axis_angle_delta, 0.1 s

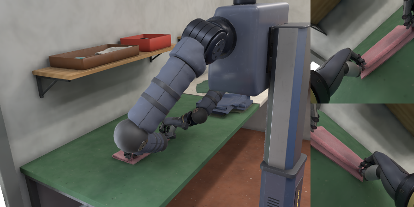R 466 -68 27, 43 8 -90, 88 17 44, 0, tips 16 47 121, 22 60 127, 2 55 126, -13 48 122, -28 50 109. L 456 153 27, 44 -7 -90, -89 14 -44, 0, tips 13 -49 120, 22 -56 125, 4 -58 126, -12 -50 122, -27 -52 110. Base. Camera -365 957 647, 62 -72 -32, -77 -63 -5

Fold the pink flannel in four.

right position: 0.0 0.0 -0.1; rotation: -0.43 0.90 0.00 0.6; thumb: 0.5 3.2 -2.0; index: -0.3 -3.0 -1.4; middle: 0.3 -1.3 -0.7; ring: 0.0 0.0 0.0
left position: 0.1 0.1 0.0; rotation: 0.21 0.89 0.42 0.6; thumb: 0.7 -2.9 -1.9; index: -0.3 2.4 -1.2; middle: 0.1 1.5 -0.7; ring: 0.0 0.0 0.0; little: 0.0 0.0 0.0
base: 0.0 0.0 0.0
